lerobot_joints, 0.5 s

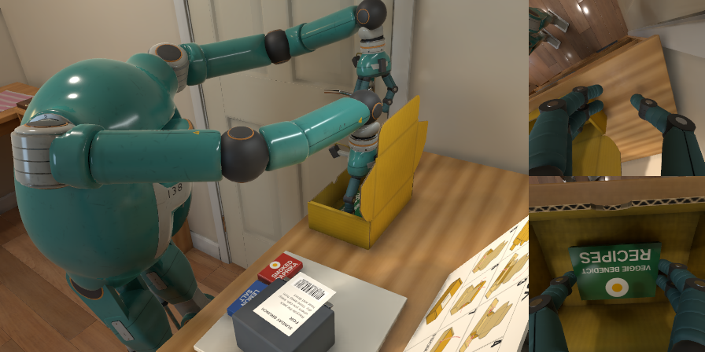R joints 98 10 -70 48 82 -89 -10, 545 76 907, 1 0 -100, 40 92 0, 105, tips 0 -62 146, 12 60 147, -12 60 147. L joints 78 63 -39 78 84 -104 -114, 562 320 1035, 9 -10 -99, 80 59 1, 36, tips 0 27 146, 12 -26 147, -12 -26 146. Torso joints 468. Base. Camera 589 -790 1503, -26 82 -51, 97 24 -9
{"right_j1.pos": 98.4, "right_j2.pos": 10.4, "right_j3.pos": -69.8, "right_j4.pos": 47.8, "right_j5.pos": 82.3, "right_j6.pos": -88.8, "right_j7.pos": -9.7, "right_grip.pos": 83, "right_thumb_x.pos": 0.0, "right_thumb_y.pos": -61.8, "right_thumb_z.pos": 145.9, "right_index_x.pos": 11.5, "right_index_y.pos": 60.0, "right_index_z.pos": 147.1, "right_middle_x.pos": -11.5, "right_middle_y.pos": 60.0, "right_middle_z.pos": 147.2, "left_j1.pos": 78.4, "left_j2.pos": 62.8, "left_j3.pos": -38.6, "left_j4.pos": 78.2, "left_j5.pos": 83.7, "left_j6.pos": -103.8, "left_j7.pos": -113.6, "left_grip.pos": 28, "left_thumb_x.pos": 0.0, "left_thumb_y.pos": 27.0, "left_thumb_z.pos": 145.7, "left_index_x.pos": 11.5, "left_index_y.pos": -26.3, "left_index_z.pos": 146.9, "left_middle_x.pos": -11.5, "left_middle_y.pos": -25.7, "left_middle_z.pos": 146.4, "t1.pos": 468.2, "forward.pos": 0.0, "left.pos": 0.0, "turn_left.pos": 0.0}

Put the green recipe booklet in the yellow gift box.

{"right_j1.pos": 97.9, "right_j2.pos": 10.0, "right_j3.pos": -69.9, "right_j4.pos": 47.4, "right_j5.pos": 82.0, "right_j6.pos": -88.3, "right_j7.pos": -10.0, "right_grip.pos": 89, "right_thumb_x.pos": 0.0, "right_thumb_y.pos": -66.9, "right_thumb_z.pos": 145.7, "right_index_x.pos": 11.5, "right_index_y.pos": 64.6, "right_index_z.pos": 147.1, "right_middle_x.pos": -11.5, "right_middle_y.pos": 64.6, "right_middle_z.pos": 147.2, "left_j1.pos": 78.4, "left_j2.pos": 62.8, "left_j3.pos": -38.7, "left_j4.pos": 78.1, "left_j5.pos": 83.7, "left_j6.pos": -103.8, "left_j7.pos": -113.7, "left_grip.pos": 29, "left_thumb_x.pos": 0.0, "left_thumb_y.pos": 27.1, "left_thumb_z.pos": 145.7, "left_index_x.pos": 11.5, "left_index_y.pos": -26.8, "left_index_z.pos": 147.1, "left_middle_x.pos": -11.5, "left_middle_y.pos": -26.0, "left_middle_z.pos": 146.5, "t1.pos": 468.3, "forward.pos": -0.1, "left.pos": 0.0, "turn_left.pos": 0.0}
